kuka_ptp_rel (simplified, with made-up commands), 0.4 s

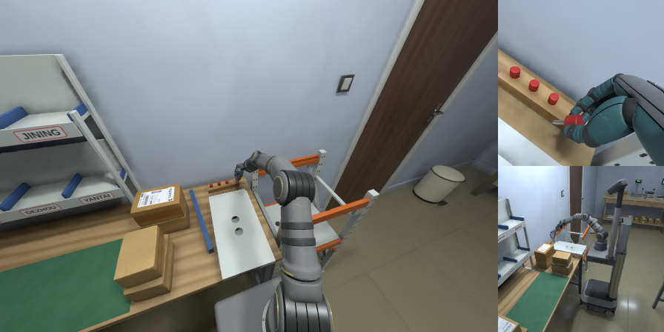R joints 22 47 17 74 24 30 -28, 651 -24 107, -2 32 -95, 100 4 0, 12, tips 13 28 105, 17 53 105, 3 52 105. Torso joints 527. Base. Camera 21 130 711, 73 -25 -63, -33 -94 0

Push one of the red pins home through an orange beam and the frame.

PTP_REL {A1 2.41, A2 -2.36, A3 -0.73, A4 4.40, A5 5.70, A6 0.74, A7 9.37}
GRIP(0.0)
